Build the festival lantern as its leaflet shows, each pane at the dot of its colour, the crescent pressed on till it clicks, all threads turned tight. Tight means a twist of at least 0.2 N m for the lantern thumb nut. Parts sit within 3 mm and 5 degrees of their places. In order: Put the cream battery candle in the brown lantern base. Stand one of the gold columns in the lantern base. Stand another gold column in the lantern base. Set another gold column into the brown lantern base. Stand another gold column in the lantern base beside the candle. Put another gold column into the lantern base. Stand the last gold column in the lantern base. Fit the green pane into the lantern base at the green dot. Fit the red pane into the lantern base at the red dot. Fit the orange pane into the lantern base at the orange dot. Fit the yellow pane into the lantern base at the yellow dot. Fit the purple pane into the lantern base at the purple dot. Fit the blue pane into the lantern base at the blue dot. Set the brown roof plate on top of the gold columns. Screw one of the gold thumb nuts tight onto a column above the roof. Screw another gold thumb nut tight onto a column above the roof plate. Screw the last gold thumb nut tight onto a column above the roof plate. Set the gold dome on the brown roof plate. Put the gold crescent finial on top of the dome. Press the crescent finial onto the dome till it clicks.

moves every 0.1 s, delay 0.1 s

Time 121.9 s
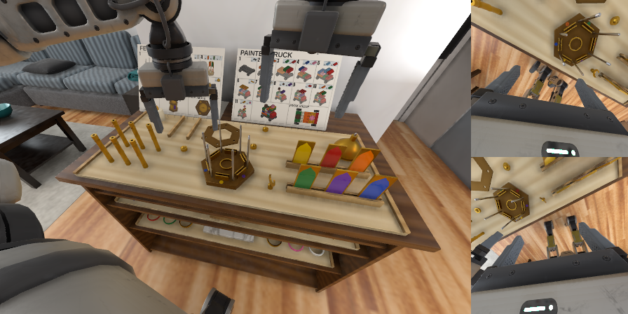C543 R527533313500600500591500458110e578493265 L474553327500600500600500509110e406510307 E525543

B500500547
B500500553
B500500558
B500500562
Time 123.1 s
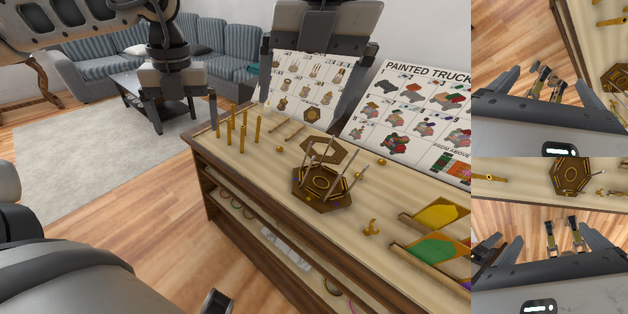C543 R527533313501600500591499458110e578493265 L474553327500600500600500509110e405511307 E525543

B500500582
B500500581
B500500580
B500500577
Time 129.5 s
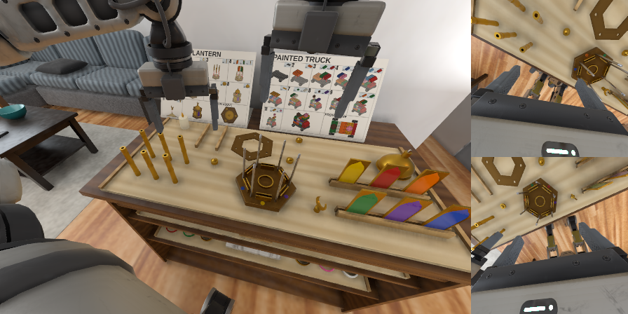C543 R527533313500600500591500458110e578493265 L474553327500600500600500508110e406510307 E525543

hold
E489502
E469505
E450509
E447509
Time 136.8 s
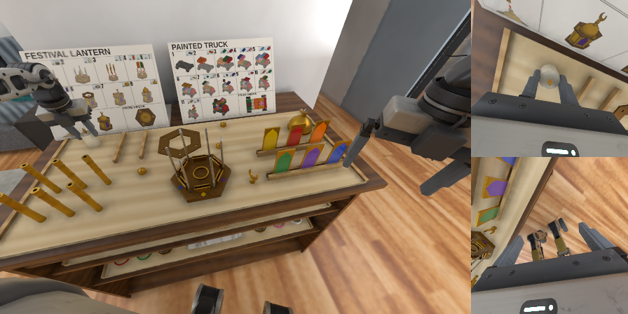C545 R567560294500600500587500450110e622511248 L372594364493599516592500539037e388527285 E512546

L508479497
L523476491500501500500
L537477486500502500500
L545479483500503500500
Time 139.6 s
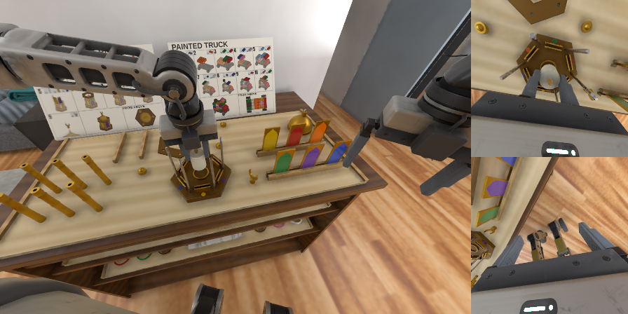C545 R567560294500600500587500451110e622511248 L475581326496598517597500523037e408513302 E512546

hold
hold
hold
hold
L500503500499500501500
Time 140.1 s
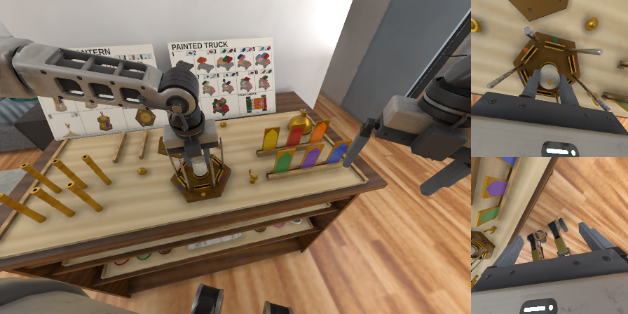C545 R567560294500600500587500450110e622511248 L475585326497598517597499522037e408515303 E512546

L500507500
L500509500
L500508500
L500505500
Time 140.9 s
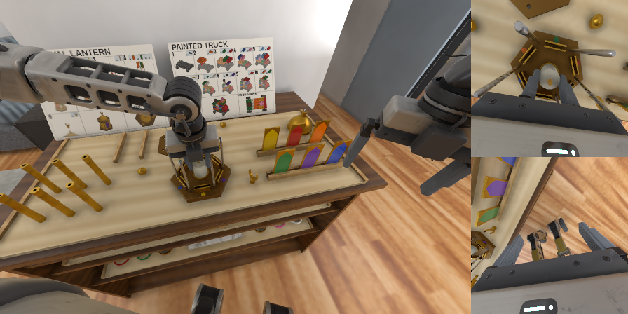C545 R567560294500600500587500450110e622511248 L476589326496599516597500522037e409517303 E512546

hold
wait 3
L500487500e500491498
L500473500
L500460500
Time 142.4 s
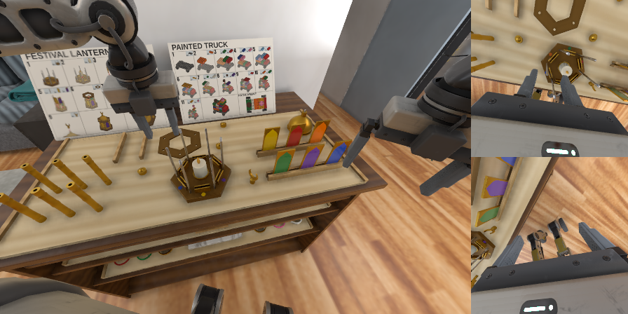C545 R567560294500600500587500450110e622511248 L456560324498599512597499522047e392511288 E512546

L448511496496500500500
L448511496496500500500
L448511496496500500496
L448511496496500499500
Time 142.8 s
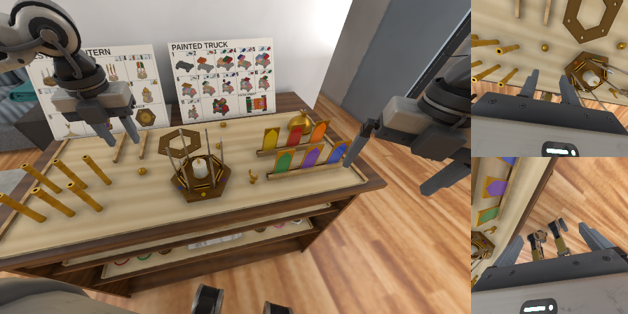C545 R567560294500600500587500450110e622511248 L433565322499600506598500522042e380521272 E512546

L450510496497500500500
L458508497498500500500
L469506498498500500500
L483503499
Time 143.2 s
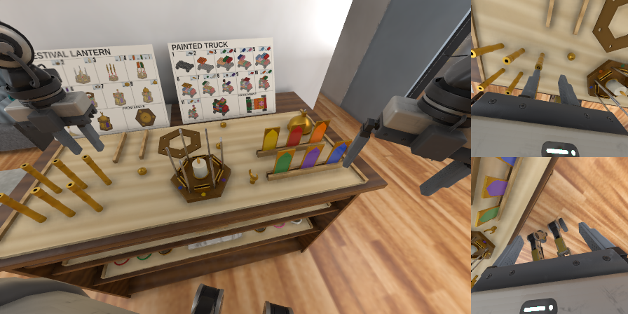C545 R567560294500600500587500450110e622511248 L412570321500600501598500522038e375528259 E512546

hold
hold
hold
hold
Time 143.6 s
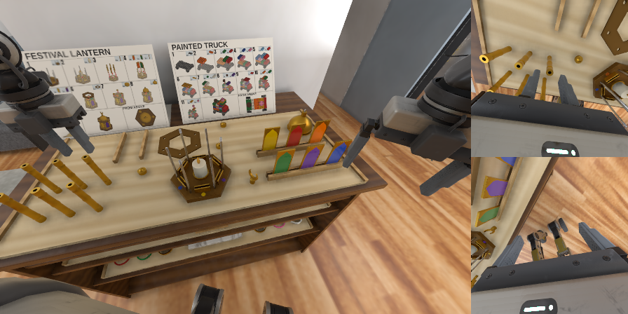C545 R567560294500600500587500450110e622511248 L407570320500600500598500522038e375529257 E512546

L500511500
L500521500
L500524500
L501521500
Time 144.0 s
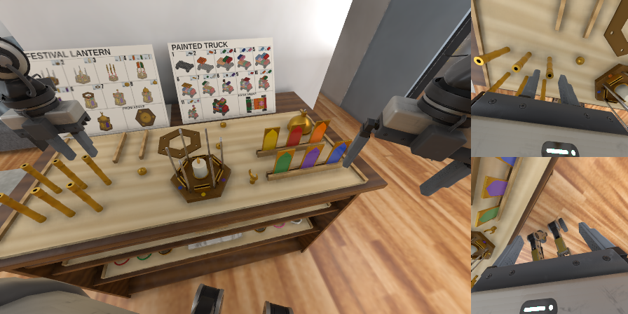C545 R567560294500600500587500451110e622511248 L407575320500600500598500522038e374529257 E512546

L501513501
L500504500
hold
L500499500500500500472
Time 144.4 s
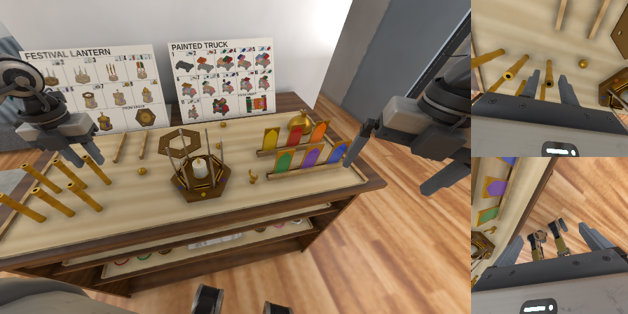C545 R567560294500600500587500451110e622511248 L408581320500600500598500522038e374530256 E512546

hold
hold
hold
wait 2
L500490500
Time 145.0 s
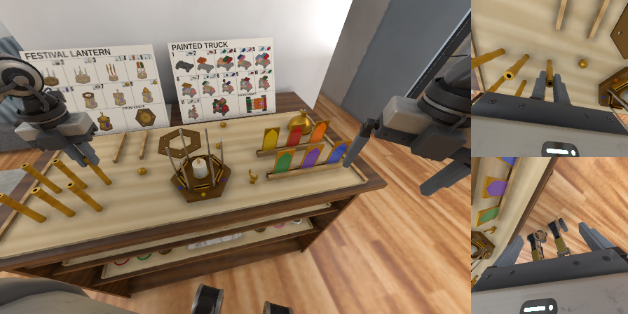C545 R567560294500600500587500450110e622511248 L408581320500600500598500522016e374530256 E512546

L501478500
L505466501
L512460501
L526464501
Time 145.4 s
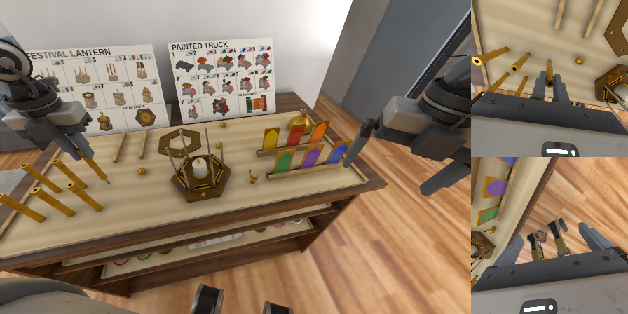C545 R567560294500600500587500450110e622511248 L408572320500600500598500522016e375529258 E512546

L538472501
L543476501e511480526
L544477501e513475526
L543476501e516476527
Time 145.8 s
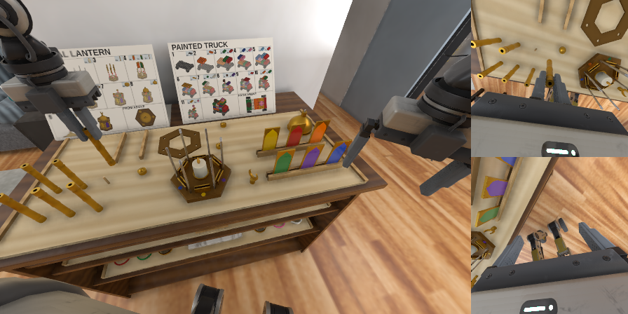C545 R567560294500600500587500451110e622511248 L423559321500600500598500522016e378523268 E512546

L543476501
L544477501
L543477501
L542479501
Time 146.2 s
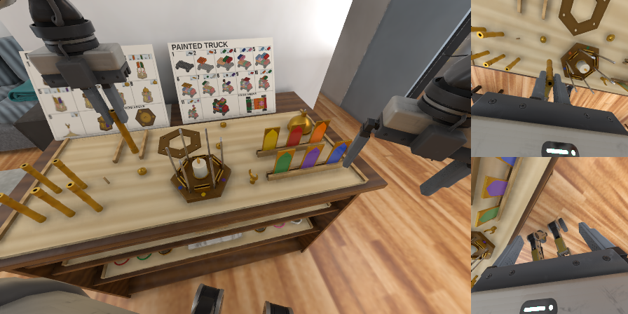C545 R567560294500600500587500450110e622511248 L443548321500600500598500522016e387512280 E512546

L540484501e526478520
L527499501
L511511501
L502510500
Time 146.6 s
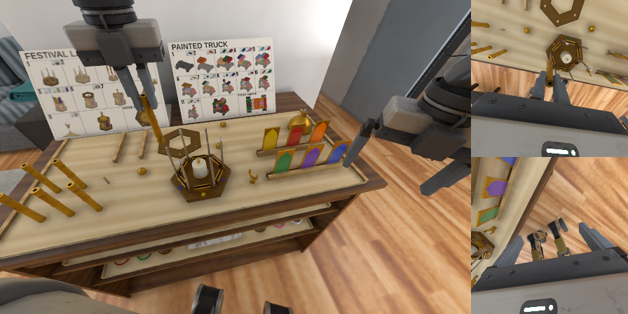C545 R567560294500600500587500450110e622511248 L458541322500600500598500522016e397503289 E512546

hold
L500500500
hold
hold
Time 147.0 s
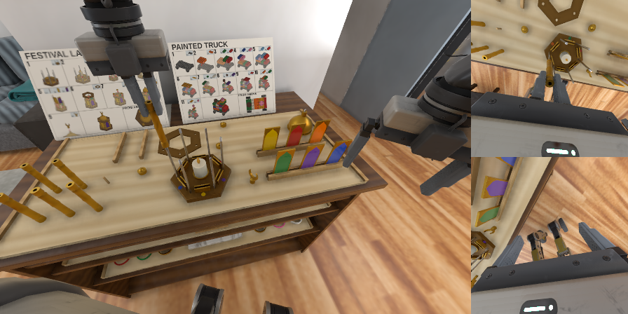C545 R567560294500600500587500450110e622511248 L459545322500600500598500522016e397504290 E512546

hold
L500503500
L500508500
L500511500499500499500
L499514500
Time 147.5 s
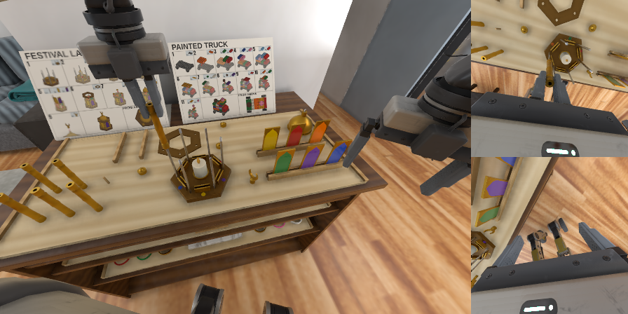C545 R567560294500600500587500450110e622511248 L459546322500600500598500522016e396505290 E512546

L499523499500500500500
L500532499
L500537500
L500538500e499510502
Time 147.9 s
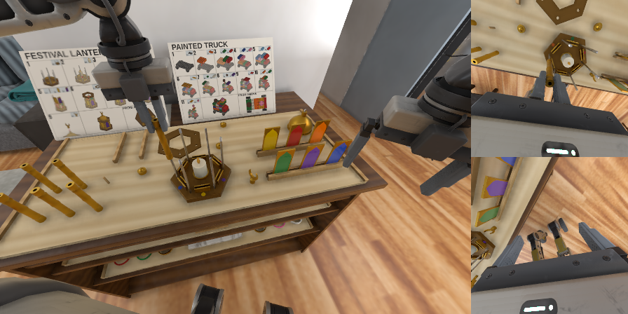C545 R567560294500600500587500450110e622511248 L459555322501600500598500522016e395509290 E512546

L500535500
L500531500
L500522500500500500492
L500513500
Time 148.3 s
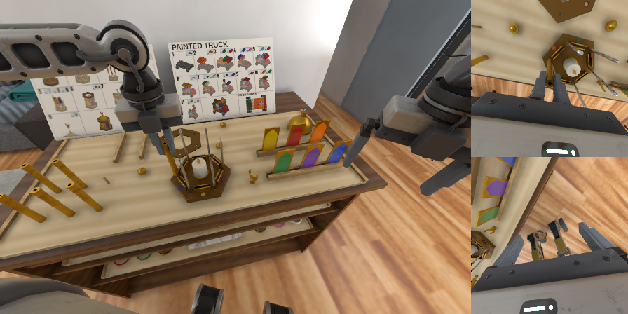C545 R567560294500600500587500450110e622511248 L459573322501600499598500522016e394514291 E512546

L500506500
hold
hold
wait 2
L500501500500500500515
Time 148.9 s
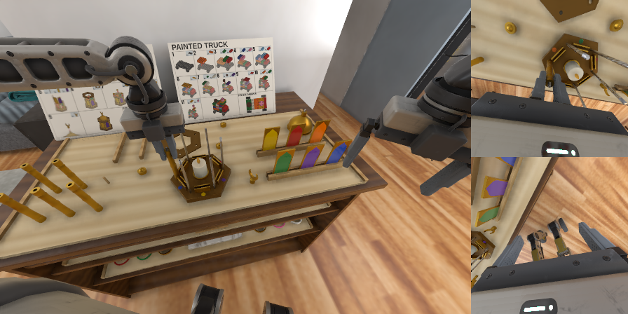C545 R567560294500600500587500450110e622511248 L459576322500600499598500522015e394516291 E512546

hold
hold
hold
hold
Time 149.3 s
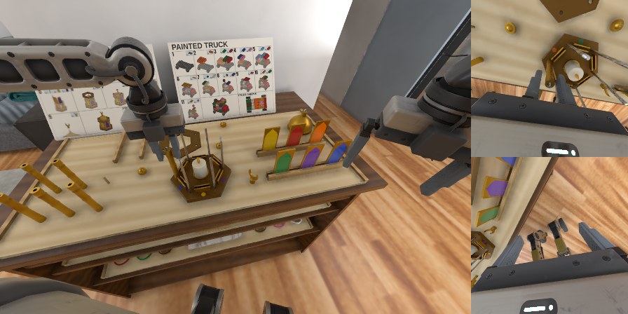C545 R567560294500600500587500450110e622511248 L459576322500600499598500522030e394516291 E512546

hold
hold
L500490500
L499478500
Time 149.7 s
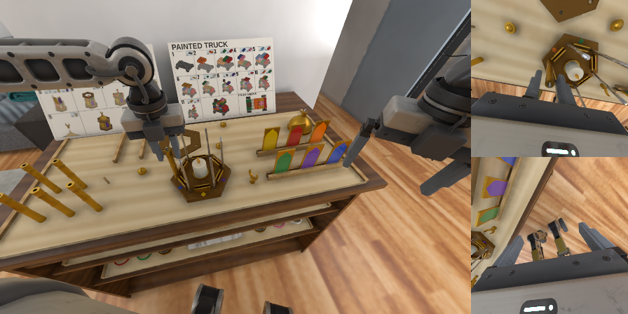C545 R567560294500600500587500450110e622511248 L459576322500600499598500522030e394516291 E512546

L496467498
L490464495
L476474489
L463488483500500500503
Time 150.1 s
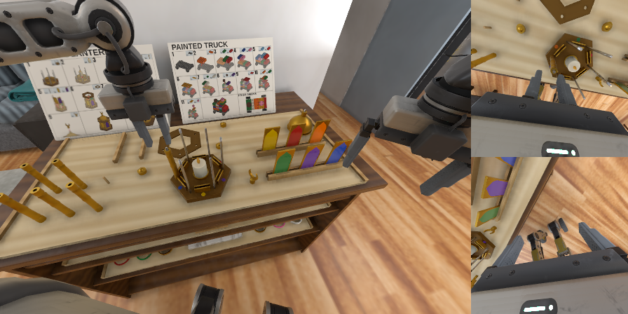C545 R567560294500600500587500450110e622511248 L456562320501600500598499522030e392513288 E512546

L457495480
L456497479
L457497480
L457498480
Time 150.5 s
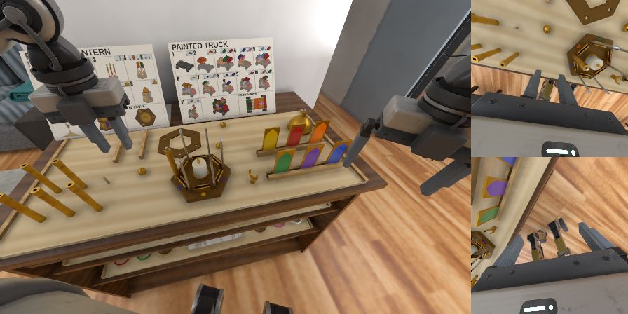C545 R567560294500600500587500450110e622511248 L437559311501600500598499522033e381520272 E512546

L456499480
L457502480500500501503
L463513483e495526464
L472524487e498523469
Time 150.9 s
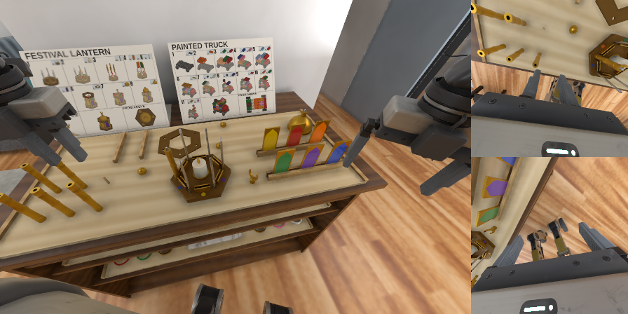C545 R567560294500600500587500450110e622511248 L420559303501600500597499522036e374530254 E512546

L484526493e499510476
L494521497e500502487
L499512500
hold
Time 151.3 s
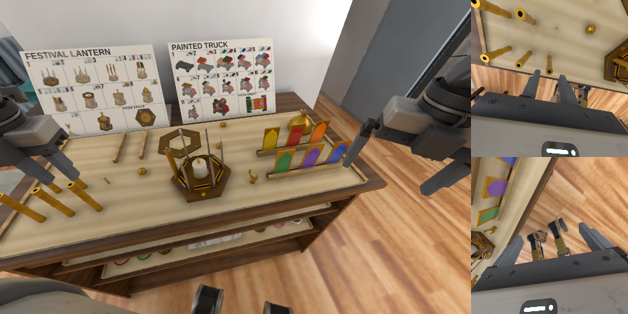C545 R567560294500600500587500450110e622511248 L412570299500600500598500522036e373537243 E512546

L500500500
hold
L500501500
L500510500
L500520500
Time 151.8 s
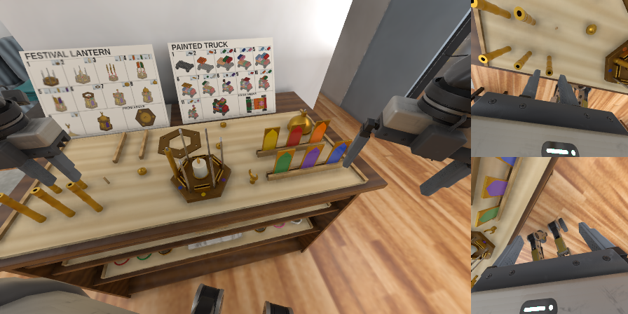C545 R567560294500600500587500450110e622511248 L412571300500600500598500522036e373537243 E512546

L500524500
L500521500
L500512500
L500504500
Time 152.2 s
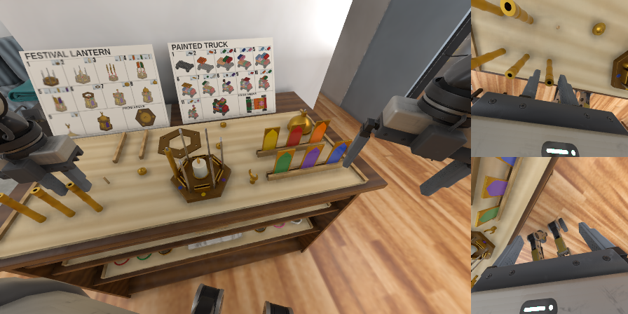C545 R567560294500600500587500451110e622511248 L412581300500600500598500522036e373537240 E512546

hold
L500500500500500500473
hold
hold
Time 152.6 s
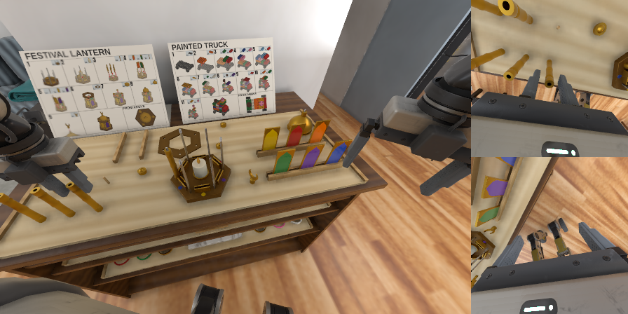C545 R567560294500600500587500451110e622511248 L412581300500600500598500522036e373537240 E512546

hold
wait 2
L500488500
L501474500
L508464501
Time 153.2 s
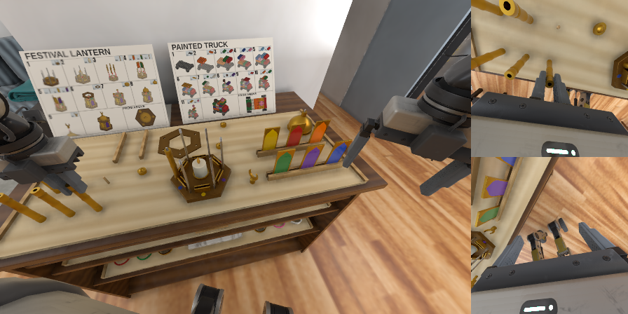C545 R567560294500600500587500450110e622511248 L412579300500600500598500522016e373537240 E512546

L518459503
L532464506
L542472508
L547475508
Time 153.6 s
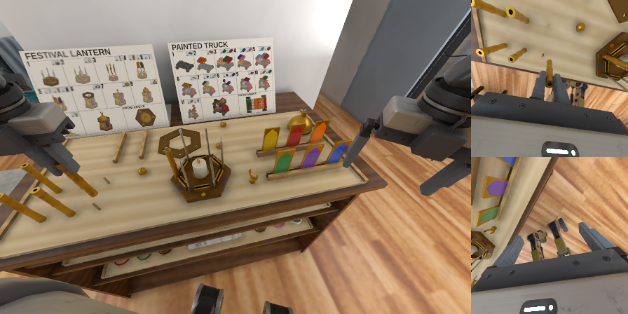C545 R567560294500600500587500450110e622511248 L420563301500600500598500522016e374531251 E512546

L548476508
L547476508e521466543
L547476508e526464540
L547475508
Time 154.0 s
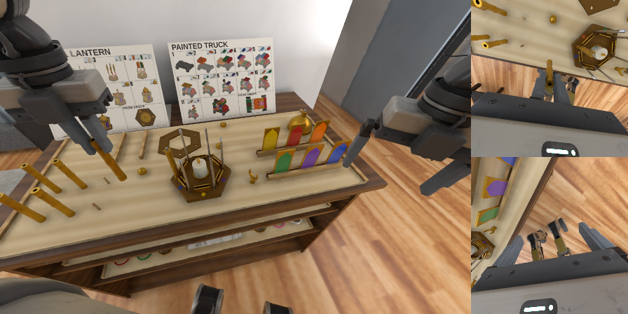C545 R567560294500600500587500450110e622511248 L441552305500600500598500522016e381518272 E512546

L547476508
L547478508500500500500
L544482508
L530497505
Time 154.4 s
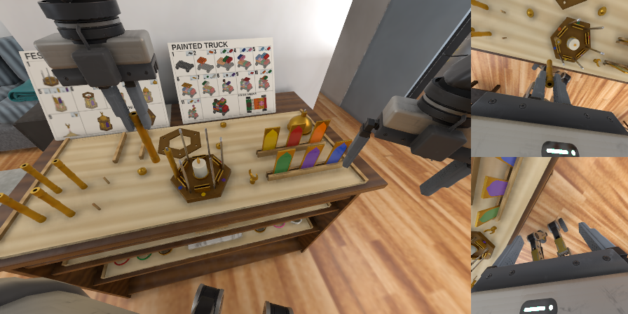C545 R567560294500600500587500450110e622511248 L462541308500600500597500522016e395504288 E512546

L514511503e509497506
L504511501
hold
hold
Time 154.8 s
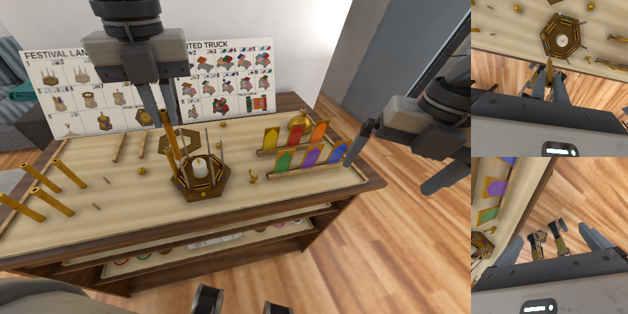C545 R567560294500600500587500450110e622511248 L471543310500600500597500522016e402501293 E512546

hold
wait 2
L500503500
L499506500
L499508500
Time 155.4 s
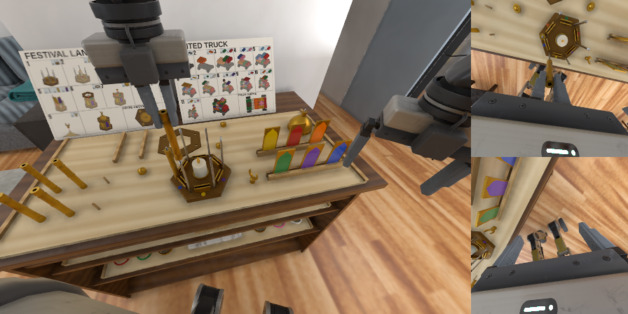C545 R567560294500600500587500450110e622511248 L471543310500600500598500522016e402501293 E512546

L500508500
L500509500
L500508500
L500504500
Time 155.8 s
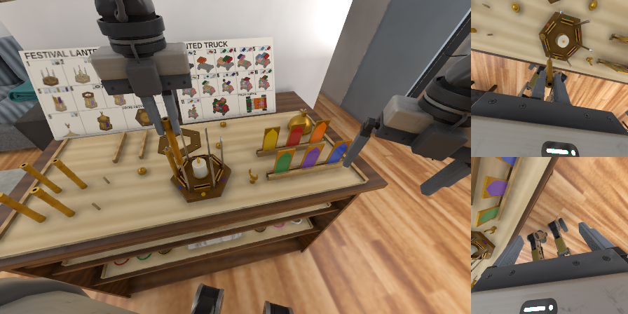C545 R567560294500600500587500450110e622511248 L470546310500600500597500522016e401503293 E512546

hold
hold
L501501500
L501499500
hold
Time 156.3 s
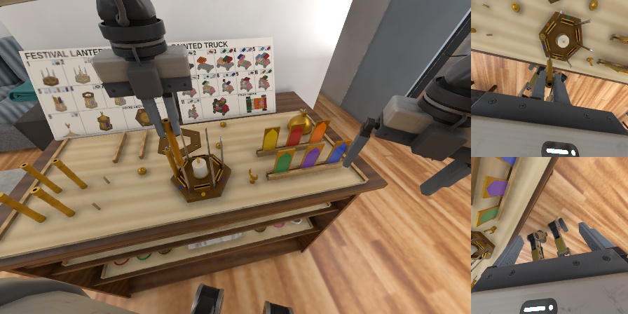C545 R567560294500600500587500450110e622511248 L470547310500600500597500522016e401503293 E512546

L500500500
L500502500
L500503501
hold
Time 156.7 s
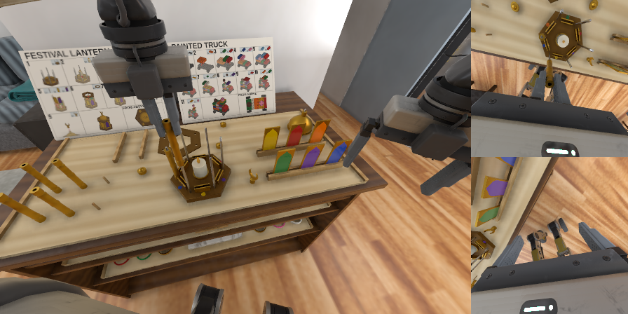C545 R567560294500600500587500450110e622511248 L471547310500600500598500522016e401503293 E512546

L500500500
hold
hold
L500512500
L500526500
